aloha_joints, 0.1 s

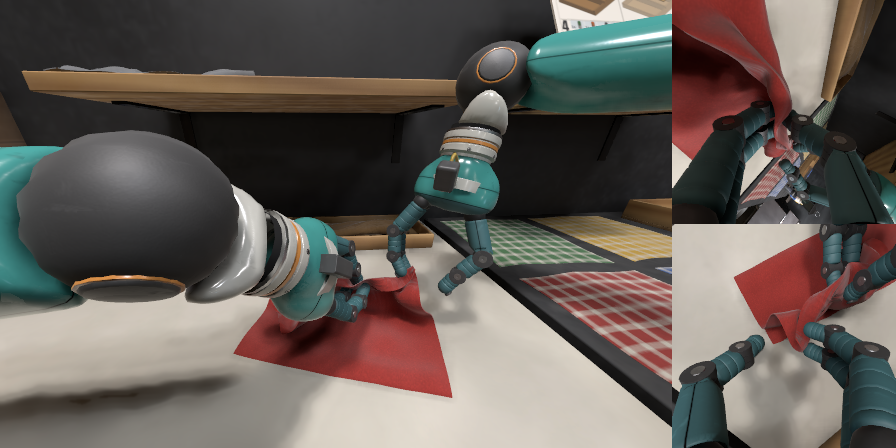R joints 72 57 -61 98 98 -82 3, 437 -146 80, -17 27 -95, 64 76 10, 38, tips 0 -28 145, 12 27 146, -12 27 146. L joints 58 37 -67 121 18 -64 -107, 441 -53 68, 59 -51 -63, 64 -18 75, 0, tips 0 5 147, 12 -5 148, -12 -6 147. Torso joints 478. Base. Head -5 22. Camera 200 -8 250, 92 -8 -38, -9 -100 0
[1.018, 0.639, -1.165, 2.115, 0.320, -1.120, -1.871, 0.00, 0.000, 0.005, 0.147, 0.012, -0.005, 0.148, -0.012, -0.006, 0.147, 1.255, 0.987, -1.066, 1.714, 1.703, -1.435, 0.050, 0.30, 0.000, -0.028, 0.145, 0.012, 0.027, 0.146, -0.012, 0.027, 0.146, 0.478, 0.000, 0.000, 0.000, -0.088, 0.386]

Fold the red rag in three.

[1.018, 0.639, -1.165, 2.115, 0.320, -1.120, -1.871, 0.00, 0.000, -0.009, 0.140, 0.012, 0.008, 0.142, -0.012, 0.004, 0.143, 1.253, 0.992, -1.065, 1.715, 1.704, -1.436, 0.047, 0.30, 0.000, -0.028, 0.145, 0.012, 0.027, 0.146, -0.012, 0.027, 0.146, 0.478, 0.000, 0.000, 0.000, -0.087, 0.386]
